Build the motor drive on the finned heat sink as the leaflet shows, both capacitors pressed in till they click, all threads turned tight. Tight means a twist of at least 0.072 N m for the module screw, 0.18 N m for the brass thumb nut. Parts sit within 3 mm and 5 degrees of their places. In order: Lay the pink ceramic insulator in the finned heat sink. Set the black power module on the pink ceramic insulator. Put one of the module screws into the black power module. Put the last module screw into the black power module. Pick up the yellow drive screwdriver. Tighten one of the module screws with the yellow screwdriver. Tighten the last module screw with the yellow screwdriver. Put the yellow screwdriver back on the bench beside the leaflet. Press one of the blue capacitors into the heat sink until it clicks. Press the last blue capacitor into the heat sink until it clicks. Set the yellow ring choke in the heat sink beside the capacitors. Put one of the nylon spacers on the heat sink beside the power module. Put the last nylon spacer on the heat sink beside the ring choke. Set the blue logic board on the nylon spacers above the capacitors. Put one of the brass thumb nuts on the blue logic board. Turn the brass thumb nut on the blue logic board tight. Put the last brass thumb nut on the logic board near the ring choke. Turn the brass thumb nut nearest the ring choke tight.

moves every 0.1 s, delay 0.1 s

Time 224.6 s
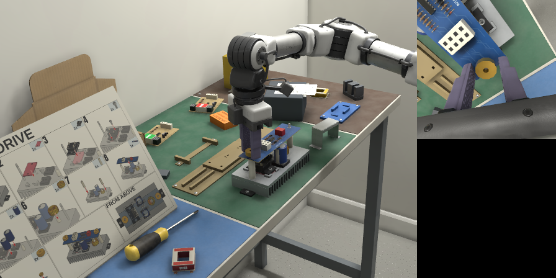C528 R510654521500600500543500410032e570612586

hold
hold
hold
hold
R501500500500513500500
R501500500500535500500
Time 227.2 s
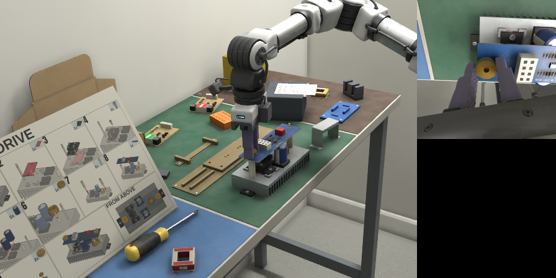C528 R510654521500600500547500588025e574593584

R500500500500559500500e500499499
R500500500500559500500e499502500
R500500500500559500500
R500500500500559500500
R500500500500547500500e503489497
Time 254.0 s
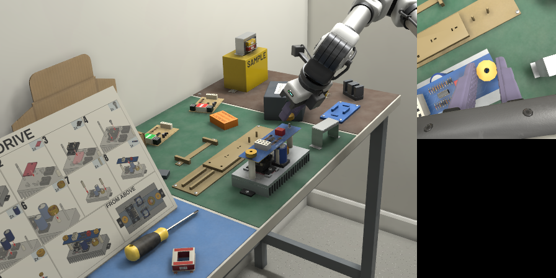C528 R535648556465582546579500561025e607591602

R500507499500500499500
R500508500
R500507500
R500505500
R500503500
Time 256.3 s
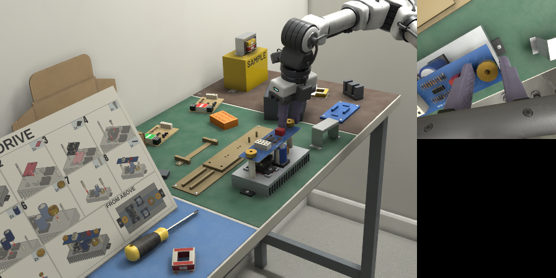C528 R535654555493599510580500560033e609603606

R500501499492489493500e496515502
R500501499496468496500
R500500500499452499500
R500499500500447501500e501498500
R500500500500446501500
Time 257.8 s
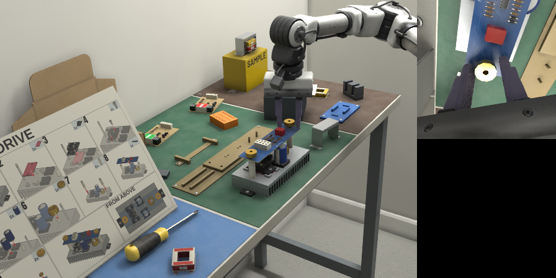C528 R535654554500600500400500510033e607609607

R500500500500446500500
R500500500500446500500
R500500500500446500500e500500500
R500500500500458500500e502491499
R500500500500478500500
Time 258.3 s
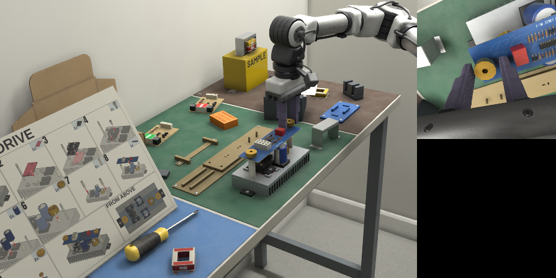C528 R535654555500600500434500425033e607609607

R500500500
hold
hold
R501500500
R502500500500500500481
hold
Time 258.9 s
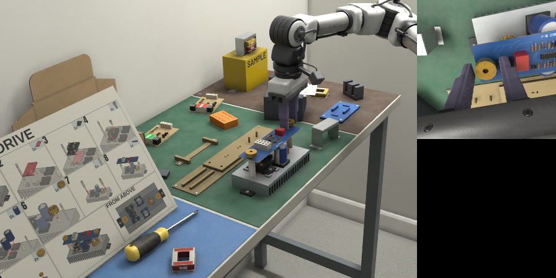C528 R535654554500600500442500418033e608608607

hold
R500500500
R500500500500504500500
R500500500500523500500
R500500500500544500500
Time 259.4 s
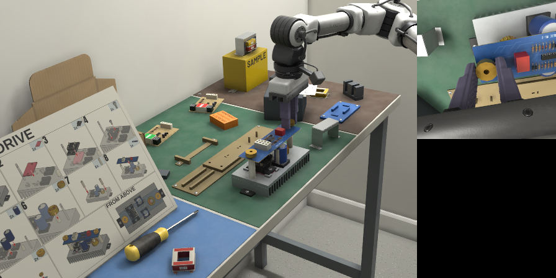C528 R536654554500600500441500419024e608608607

R500500500500555500500
R500500500500558500500
R500500500500558500500
R500500500500558500500
R500500500501558500500
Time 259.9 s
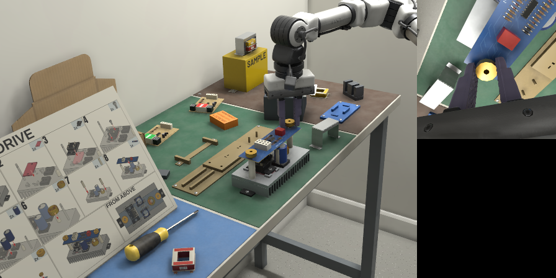C528 R536654554500600499400500496024e610600605

R500500500500558500500
R500500500500558500500e501494498
R500500500500558500500e500498499
R500500500500558500500e500496498
R500500500500559500500e500500500
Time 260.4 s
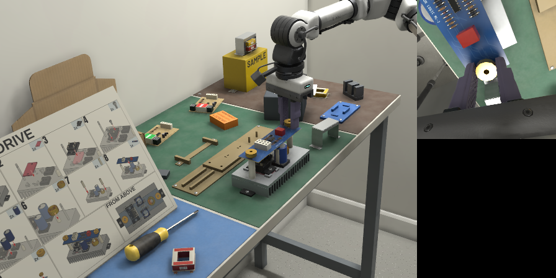C528 R536654554500600500445500584024e611594604

R500500500500559500500
R500500500500558500500e500502501
R500500500500558500500e499501500
R500500500500558499500e498504501
R500500500500558500500e500500500
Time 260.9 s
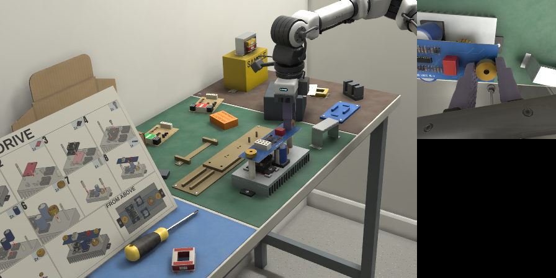C528 R536654554500600500544500590024e611593604

R500500500500558500500e500498499
R500500500500558500500e499502500
R500500500500558500500
R500499500500558500500e501493498
R500499500500555500500e500500500
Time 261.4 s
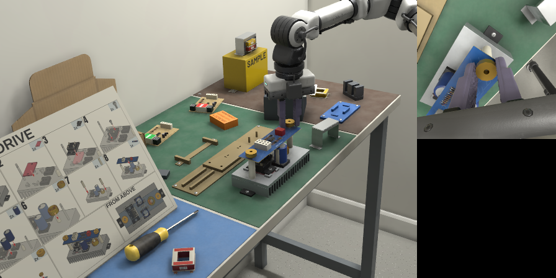C528 R536654554500600500600500509024e611593603

R500499500500536500500
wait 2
R500499500500500500500
R500499500500500500510
R500499500500500500507
hold
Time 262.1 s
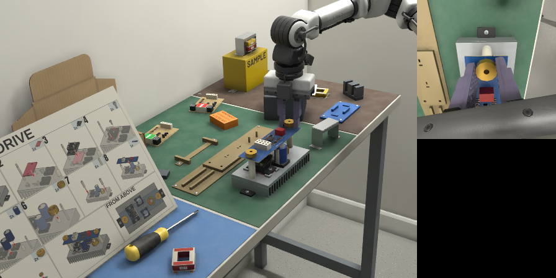C528 R536654554500600500591500458024e611593603

hold
hold
hold
R500501500500496500500
R500501500500477500500e498511504
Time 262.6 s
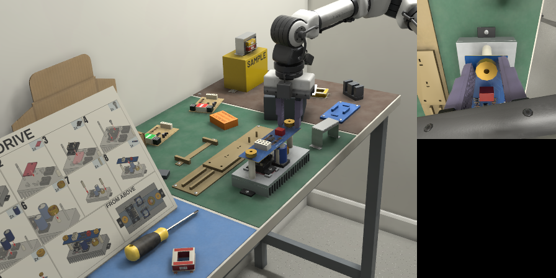C528 R536654554500600500591500458031e611592603

R500500500500456500500
R500500500500444500500
R500500500500442500500
R500500500500442500500e494520503
R500500500500442500500
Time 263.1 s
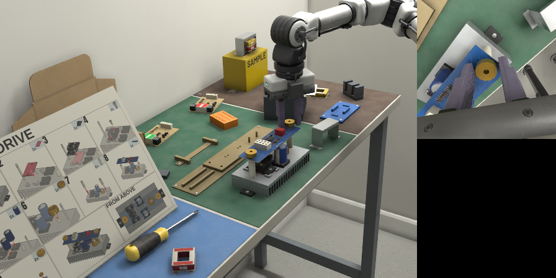C528 R536654554500600500593500538031e610599605

R500500500500441500500
R500500500500441500500
R500500500500441500500
R500500500500442500500e499506501
R500500500500442500500e500499500
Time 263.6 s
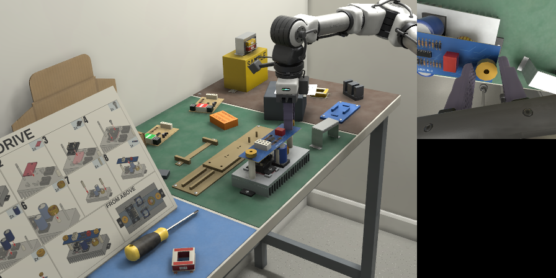C528 R536654554500600500514500599031e608608607

R500500500500442500500
R500500500500441500500e500504501
R500500500500441500500e501498500
R500500500500442500500
R500500500500442500500
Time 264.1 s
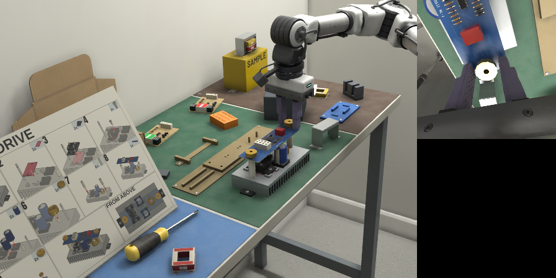C528 R536654554500600500422500563031e608609607

R500500500499441500500e501495499
R500500500499441500500
R500499500500442500500
R500500499500442500500e499501500
R500501500500442500500e501493499
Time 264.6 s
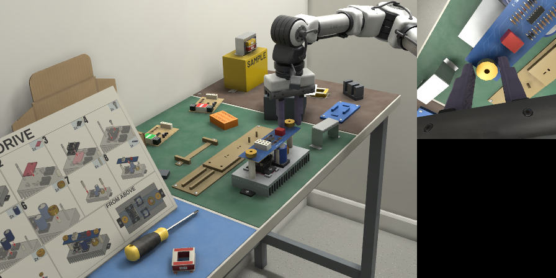C528 R536654554500600500406500465031e608610607

R500500500500441500500
R500500500500441500500e498505500
R500500500500441500500e501498500
R500500500500442500500
R500500500500446500500e499506501
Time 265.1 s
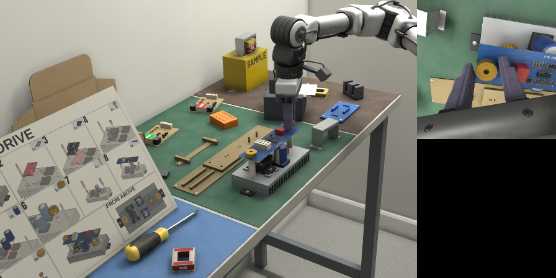C528 R536654554500600500483500401031e608609607

R500500500500465500500
R500500500500485500500
R500500500
R500500500500500500482
hold
hold
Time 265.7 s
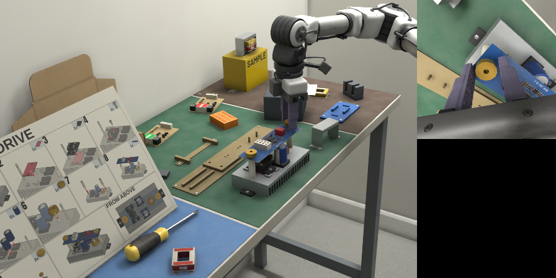C528 R536654554500600500525500403031e607611607

hold
hold
hold
R500500500500504500500
R500500500500523500500
